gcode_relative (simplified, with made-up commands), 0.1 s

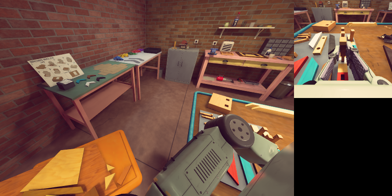R 114 -678 98, 56 -79 -26, -82 -58 0, 16. Base. Head -29 36. Camera 233 -42 578, 71 -39 -58, -48 -88 0

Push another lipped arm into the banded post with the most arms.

G91 G1 X0.1 Y0.0 Z-2.1 A0.0 B0.0 C0.0 S0.1
